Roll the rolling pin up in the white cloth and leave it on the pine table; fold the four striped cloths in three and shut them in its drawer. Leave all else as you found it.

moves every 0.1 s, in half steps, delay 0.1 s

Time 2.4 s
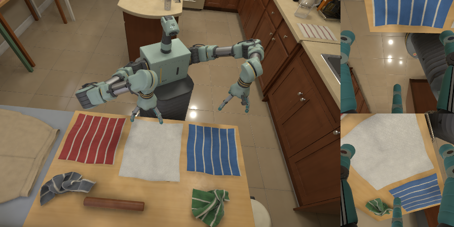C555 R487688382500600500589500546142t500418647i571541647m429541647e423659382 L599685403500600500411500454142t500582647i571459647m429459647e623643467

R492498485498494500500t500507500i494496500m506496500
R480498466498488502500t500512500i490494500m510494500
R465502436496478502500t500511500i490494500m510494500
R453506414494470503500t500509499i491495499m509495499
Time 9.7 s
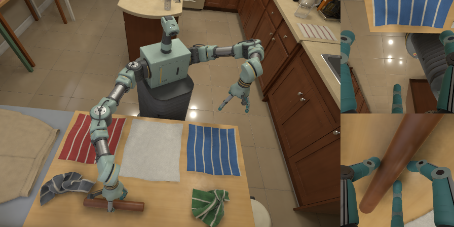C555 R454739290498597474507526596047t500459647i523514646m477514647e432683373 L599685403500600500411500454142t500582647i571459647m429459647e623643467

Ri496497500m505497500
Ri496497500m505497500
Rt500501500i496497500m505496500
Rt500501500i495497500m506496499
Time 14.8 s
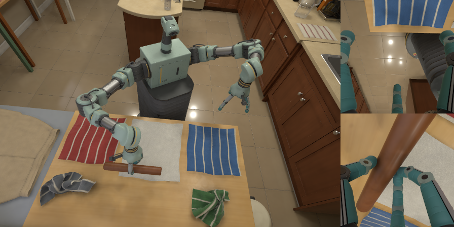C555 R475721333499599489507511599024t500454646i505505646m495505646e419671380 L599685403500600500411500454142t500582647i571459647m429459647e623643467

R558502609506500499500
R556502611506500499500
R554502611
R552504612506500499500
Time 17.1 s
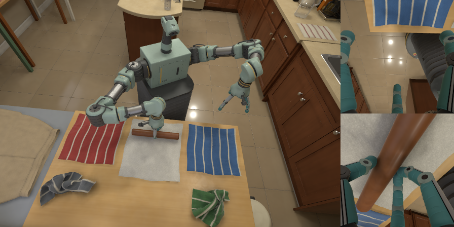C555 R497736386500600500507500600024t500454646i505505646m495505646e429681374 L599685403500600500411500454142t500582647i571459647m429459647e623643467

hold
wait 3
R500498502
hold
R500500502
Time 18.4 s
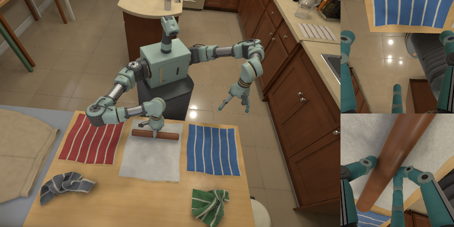C555 R497737386500600500507500600024t500454646i505505646m495505646e428682374 L599685403500600500411500454142t500582647i571459647m429459647e623643467

Rt500498500i528514501m472514501
Rt500492500i540521501m460521501
Rt500490500i540520501m460520501
Ri524513499m477513499
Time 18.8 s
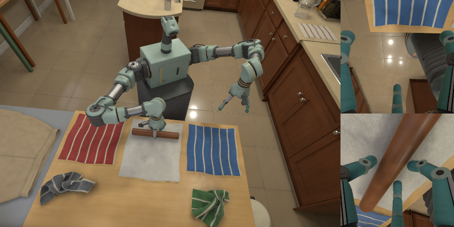C555 R497737386500600500507500600076t500449646i537522648m463522647e428682374 L599685403500600500411500454142t500582647i571459647m429459647e623643467

Rt500498500i509505499m491505499
hold
hold
hold
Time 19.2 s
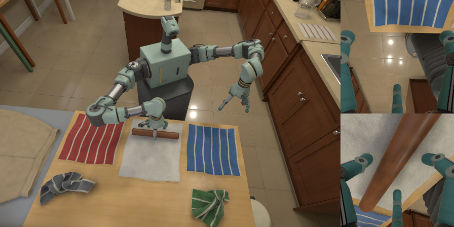C555 R497737386500600500507500600091t500447646i546527646m454527646e428682374 L599685403500600500411500454142t500582647i571459647m429459647e623643467

hold
hold
hold
hold
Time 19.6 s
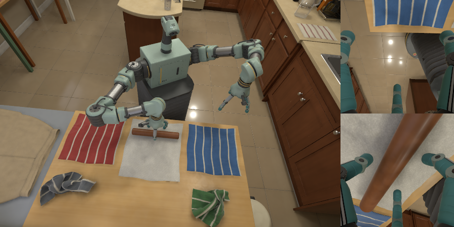C555 R497737386500600500507500600091t500447646i546527646m454527646e428682374 L599685403500600500411500454142t500582647i571459647m429459647e623643467

hold
hold
R500482502
R500464502e502474502
R500436502
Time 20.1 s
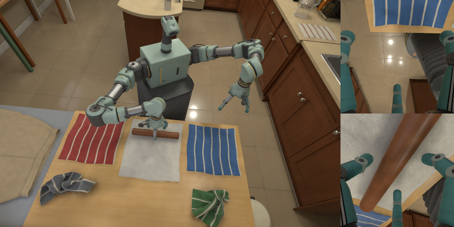C555 R497736386500600500507500600091t500447646i546527646m454527646e428682374 L599685403500600500411500454142t500582647i571459647m429459647e623643467

R498416502
R492402501
R486400498
R482412496
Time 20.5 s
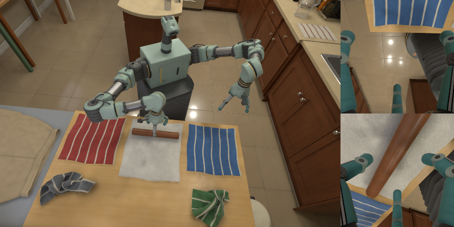C555 R497724386500600500507501600091t500447646i546527646m454527646e428674375 L599685403500600500411500454142t500582647i571459647m429459647e623643467

R480430496
R486454498
hold
hold
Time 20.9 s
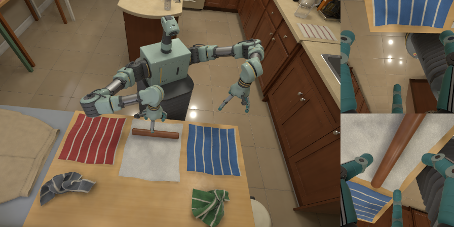C555 R494713385500600500507500600091t500447646i546527646m454527646e426668378 L599685403500600500411500454142t500582647i571459647m429459647e623643467

hold
hold
B500500499
B498501493
B495502480
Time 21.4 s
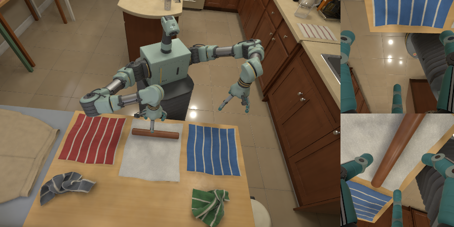C555 R493713385500600500508500600091t500447646i546527646m454527646e425667379 L598685402500600500411500455142t500582647i571459647m429459647e623643466

B491503464
B488504450
B485505438
B482506429
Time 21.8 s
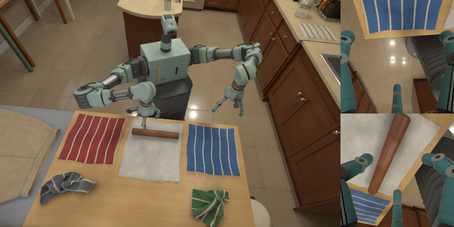C555 R479713392500600500521500598091t500447646i546527646m454527646e410667394 L585685396500600500406500466142t500582647i571459647m429459647e618643456

B481507423
B480508421
B481508421
B482507425
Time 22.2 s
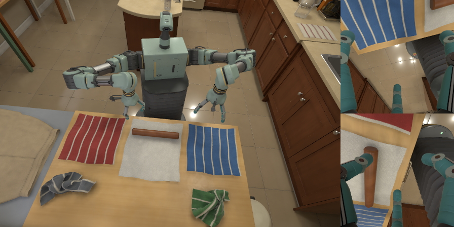C555 R459713406500600500539500592091t500447646i546527646m454527646e395667417 L564685390500600500401500485142t500582647i571459647m429459647e610643444

B484506432
B485505441
B488504453
B492503468
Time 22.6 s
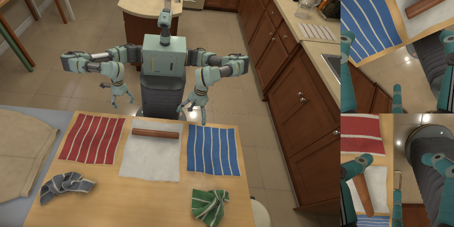C555 R444713423500600500555500583091t500447646i546527646m454527646e382667447 L544685387500600500400500503142t500582647i571459647m429459647e598643432

B496501484
hold
hold
hold
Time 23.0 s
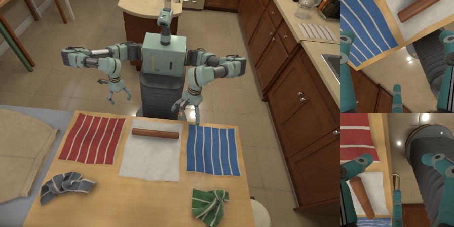C555 R440713427500600500559500581091t500447646i546527646m454527646e379667457 L539685387500600500400500507142t500582647i571459647m429459647e593643429

hold
hold
R506500501498498500500t500506500i495497500m505497500 L499504506498494502500t500494500i495503500m505503500
R513504495498494502500t500512500i490494500m511494500 L495512506498486502500t500488500i489506500m511506500
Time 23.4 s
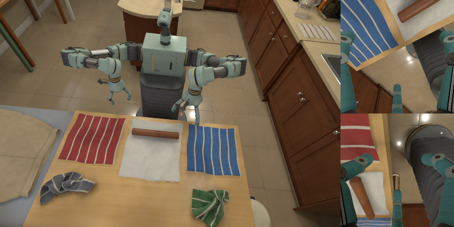C555 R441713427500600500558500581089t500448646i546527647m454527646e379667457 L539685387500600500400500507142t500581647i570460647m430460647e594643429

R521508488496490502500t500512500i490494500m511494500 L493526509498474504500t500488500i490506500m510506500
R528510483496488504500t500512500i490494500m510494500 L489534513495466506500t500491500i491505500m509505500
R532512481494486503500t500511500i490494500m510494500 L488538515495458506500t500494500i490505500m509506500
R536514480494486503500t500510500i490494500m510494500 L486540517495456508500t500495500i490506500m510506500
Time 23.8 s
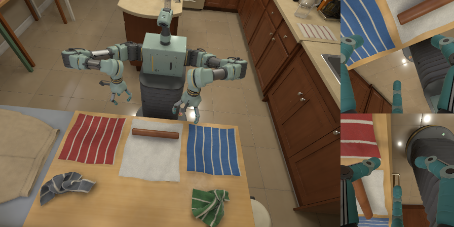C555 R444715424498600497554503584060t500463646i534519647m467520646e381667453 L537690388498600498400498491117t500567647i557467647m443467647e596648427

R536514480492484501500t500506499i492495498m508495498 L486540517495456508500t500495500i491506500m510505500
R534514480492484501500t500502500i498499500m502499500 L484542516495456508500t500494500i491506500m510505500
R534514480492484501500t500504499i495497499m505497499 L484542516493456505500t500493500i490506500m510506500
R534514480492484503500t500513496i484491494m515491494 L484542516493456505500t500492500i490505500m510506500
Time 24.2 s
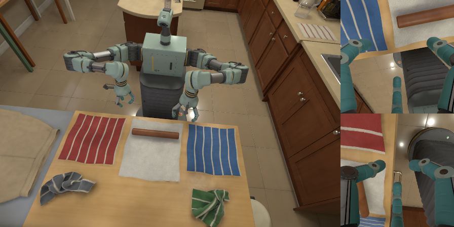C555 R449717421498600493546507588046t500469646i527516646m473515646e385668448 L535697390496600494406494468094t500560647i546474647m455474647e598653425

R534514482494486503500t500502500i497498500m503498500 L484542518495456508500t500491500i490506500m510506500
R534514480494486503500t500509497i489494496m510494496 L484542516495456508500t500491500i490506500m510506500
R534514480494484501500t500493503i508505504m492505504 L484542516495456508500t500491500i489506500m511506500
R534514480492484501500m493504503 L484542516495456508500t500491500i489506500m511506500
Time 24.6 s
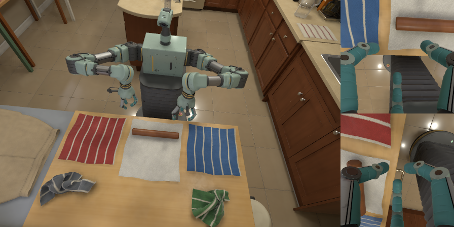C555 R454720418497599490540510591026t500477644i517510643m482510643e389668445 L532703392494599491414490449072t500550647i535480647m465480647e600658424

R534512480492484501500 L484540516493456507500t500488500i495503500m505503500
R534512482492484503500i504502501 L484540516493456507500t500488500i495503500m504503500
R534512480492484503500 L484540516493456505500t500487500
R534514482494484503500 L484542516495456506500t500497499i493504498m507504498
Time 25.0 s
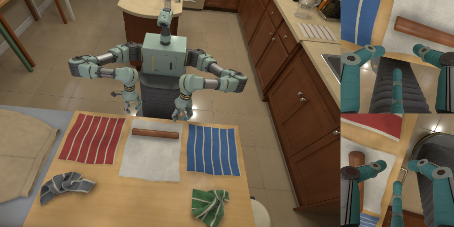C555 R459722414497599486532514594043t500470647i525515647m475515647e393669440 L530709394493599486429485431051t500537647i527484647m473484647e600663422

R534514480494484501500 L484542518495456506500t500490496i485509494m515509494
R532514479494486501500 L484542516495454508500t500497500i501500500m500499500
R534514480492486501500 L482542516495456508500
R534514480492486503500 L482542516495456508500i508495503m492495503
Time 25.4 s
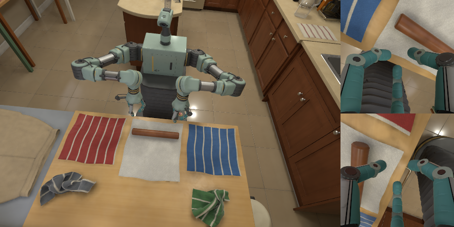C555 R465725411497598482524518596043t500470647i526515647m474515647e397669437 L527716396494598482448481416034t500529646i520489645m480488645e599669420

R534514480492484503500 L482542516495456508500
R534514482492484503500 L484542516493456507500
R532514479492484501500 L484540516493456505500
R532514481492484501500 L484540516493456505500
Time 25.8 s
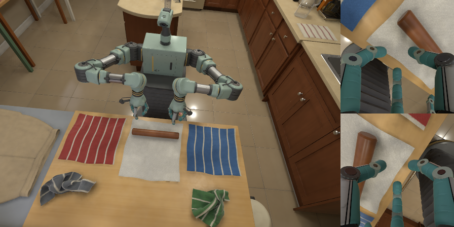C555 R471728407497597477514523596043t500470647i526515647m474515647e403670432 L524724398496597477473476407043t500530647i526485647m474485647e596675417

R528512483494486501500 L486534515495462506500
R523508489496490502500 L489528513497470506500
R515504494498494502500 L493516509498480504500
hold
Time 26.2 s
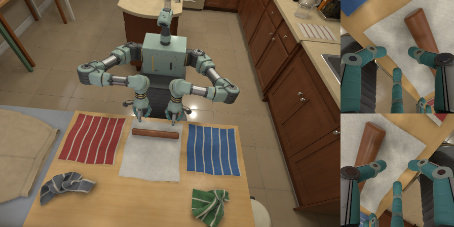C555 R474729404498597475508525596043t500470647i526515647m474515647e406671430 L523729400497597474490474404043t500530647i526485647m474485647e594678416

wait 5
L500496502
hold
hold
R500510500 L500508500
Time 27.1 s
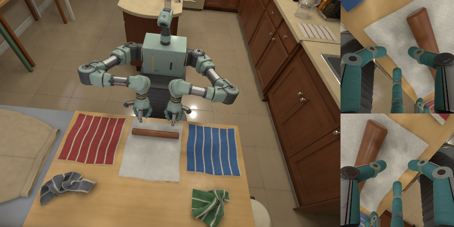C555 R475730404498597475507526596043t500470647i526515647m474515647e407671430 L522730400498596474493474404043t500530647i526485647m474485647e593679415

R500524498 L500522498
R500542496 L501540494
R501550494 L501550492
R500546496 L501548494
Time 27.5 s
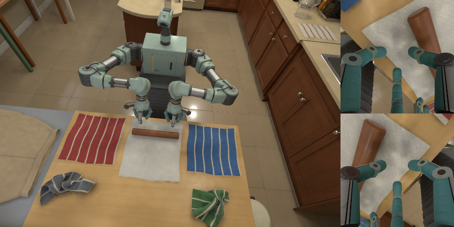C555 R475734403498597475507525596043t500470647i526515647m474515647e407673429 L522733400498596474493474404043t500530647i526485647m474485647e593681415

R500538498 L500540496e498538498
R500528500 L500528500
R500520502 L500520502
R500512502
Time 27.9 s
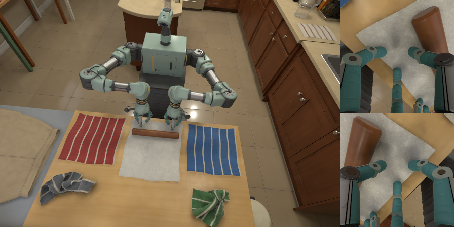C555 R475740403498597475507525596043t500470647i526515647m474515647e407678428 L522740399498596474493474404043t500530647i526485647m474485647e593687415

L500506502
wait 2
R500502502t500501500i499500500m501500500 Lt500499500i499500500m501501500
R502502504t500506498i493497498m506497498 L498500504t500494498i493504498m507504498
R504502504t500514495i483491493m516491493 Lt500486495i483509493m516510493
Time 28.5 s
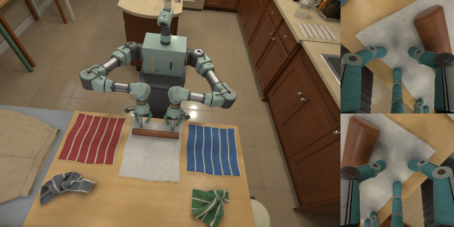C555 R475741403498597474507526596043t500470647i526514647m474514647e407679428 L522741399498596474493474404043t500530647i526485647m474485647e593688415

Rt500515494i481489491m519489491 L495500506t500484494i481511491m519511491
R504498504t500518492i478487487m523487487 Lt500481492i477513487m523513487
R503498506t500514494i484491491m517490491 L497498508t500505504i508496505m493496505
R505498507t500490506i511507508m489507508 L497498508t500505504i505497505m495497505
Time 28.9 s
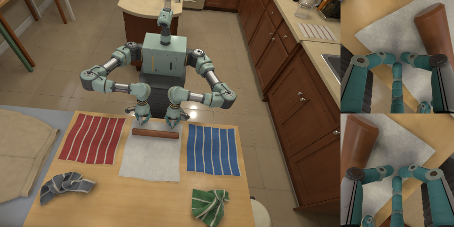C555 R475742403498597475507526596000t500489639i506502637m494502637e408679428 L522742399498596474493474404000t500510640i506497638m494498638e593688415

R505498507t500494505i504504506m496504506 Lt500508506i510493508m490493508
Rt500492506i510507508m490507508 L497498506t500501501i501499502m499499502
R504498504t500500501i501501502m499501502 L497498506t500493497i491505496m509505496
R504498504t500501501i502502502m498501502 L495498506t500497500i499500500m501500500
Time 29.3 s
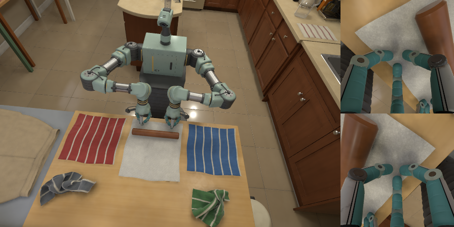C555 R476742404498597474507526596016t500482646i513507645m487508645e408679428 L521742400498596474493474404018t500518646i514492645m486492645e592688414

R505498507t500504500i499500501m501499501 L495498506t500493498i494504497m507504497
Rt500507499i498499499m502499499 Lt500502503i503498504m497498504
R505500507t500511496i491495495m509495495 L497498506t500499500i499501500m501501500
Rt500517492i482490489m517490489 L497498506t500492496i490506494m510506494
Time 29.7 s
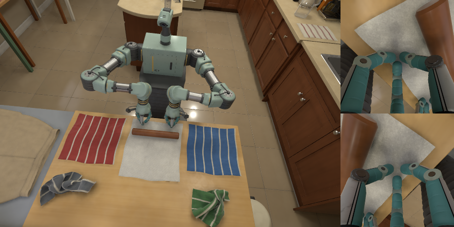C555 R476742404498597474507526596013t500486646i513507646m487507646e408679428 L521742400498596474493474404007t500513645i510494644m491495644e592688414

R504498504t500516492i482490488m518490488 L497498506t500497501i498501501m502501501
R504498504t500497504i503502505m497502505 L497498506i501499503m499499503
R504498504t500498504 L497500506t500501503i502498504m498498504
R504498504t500500503i502501504m498501504 L495500506t500497501i498501502m502501502
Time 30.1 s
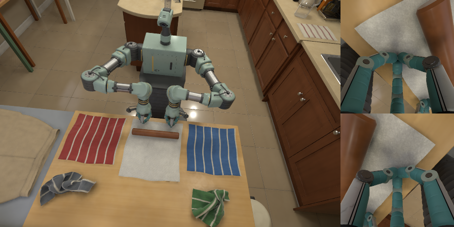C555 R477742405498597475507526596001t500492645i507505644m493505644e409679427 L520742401498596474493474404005t500511646i509495646m491495646e591688414

R504498504t500504500i498499501m502499501 L495500506t500495500i496502500m504502500
R504500504t500506500i497498501m503498501 Lt500495500i496502500m504502500
Rt500506499i496498500m503498500 Lt500494500i495502500m505503500
Rt500507499i495498500m504497500 Lt500493500i495502500
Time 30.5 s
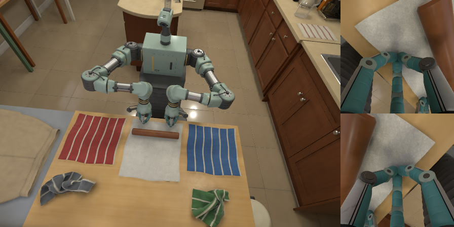C555 R478742405498597474507526596000t500493648i508504647m493504647e409679427 L520742401498596474493474404000t500508647i508496647m493496647e591689414

Ri494497499m505497499 L500500502t500492499i494503499m506503499
Ri494497499m506497499 Lt500492496i493503496m507504496
Ri493497498 Lt500484491i483509489m517510489
Rt500514493i487493492m512493492 Lt500476485i473515480m527516480
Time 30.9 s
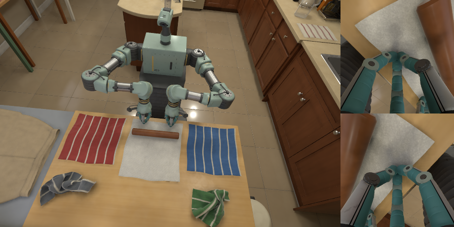C555 R478741405498597474507526596000t500493649i507503649m494504648e410679427 L520741401498596474493473404000t500507649i507497648m494497648e591688414

Rt500523487i476487483m523487483 Lt500469479i466520470m534520469
Rt500531479i467482471m532481471 Li466520470m534520469
Rt500531478i467482470m532481470 Lt500470479
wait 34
R500498502 L502496502
R500492502 L502490502
R500484502 L502482502
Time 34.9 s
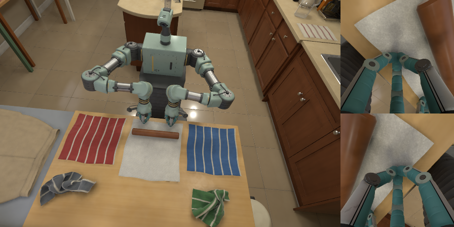C555 R478742405498597474507526596000t500495649i506503648m496504647e410679427 L520741402498597474493474404000t500505648i505497648m495497648e591688414

R500476502498500500500t500529479i468482471m531481471 L502476502t500471480i467519470m533520470
R498474502492500501500t500513490i482489484m517488484 L502474500492500501500t500487490i481511483m519512483
R494478499484500500500t500482500i511506498m488505498 L506476499486500500500t500516499i511494498m488494498
R490482497480500502500t500461500i530517499m469516499 L511480495480500502500t500536499i530483499m470483500
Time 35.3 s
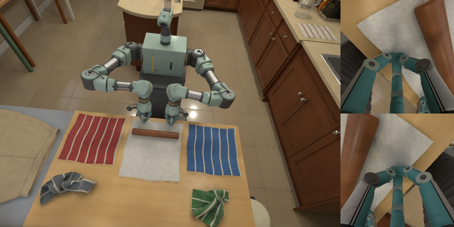C555 R478738405498596471507529596000t500492647i507503646m494503646e409677427 L520738401498596471493471405000t500508647i506497646m494497646e591686414

R487486494478500502500t500461500i529518501m470517501 L515484492478500502500t500539500m466480500
R485488492475500503500t500476498i527516501m472516501 L519488490476500501500t500526500i528483501m472483501
R483490490476500501500t500490498m485509500 L521488488476500501500t500512499m485492499
R485492492475500503500t500496499 L519490490476500501500t500504499
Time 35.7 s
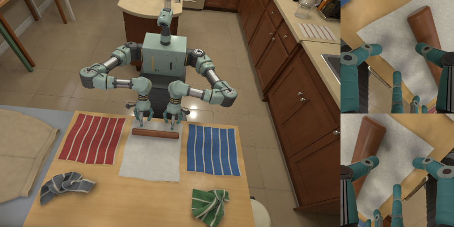C555 R475737403497591460507540591071t500456647i537521647m462521647e408675429 L523736399497591460493459409072t500545647i538478647m462478647e594684415

R487492494478500502500 L515492492476500501500
R492494497482500502500 L511496495482500502500
R496498500486500500500 L506500499486500500500
R498504500 L502504500
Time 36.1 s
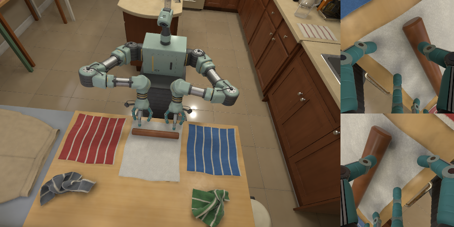C555 R474736402496587451507549587077t500453647i540523647m459523647e407674429 L524735398496587450494450413078t500547647i541476647m459477647e595683416

R500510502 L500508502e498498500
R500516502 L500514502
R500518502 L500516502e500498500
R500516502 L500516502e500504500
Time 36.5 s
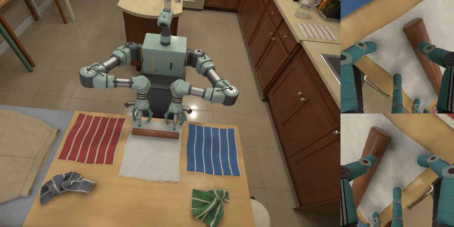C555 R473738402496586449507551586077t500453647i540523647m459523647e407676429 L525738397496586448494448415078t500547647i541476647m459477647e595683416

R500514502 L500514502e504504498
hold
hold
Ri501502500
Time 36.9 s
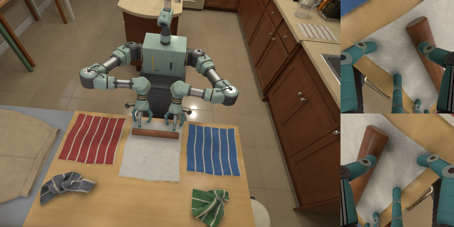C555 R474739402496586449506552585077t500453647i540522646m459522646e407676429 L525739398496585448494448415078t500547647i541477647m459477647e595683416

Lm500499500
Ri501503501m500503501
hold
R500504502t500502499i497500500m503500500 Lt500498500i497501500m503501500
R502506502t500506499i492497499m508497499 L498502502t500493499i491504499m509504499
Rt500513498i483492497m517492497 Lt500486497i482509496m518509496
R504504502t500521495i474487492m526486492 L496500504t500477494i472515491m528515491
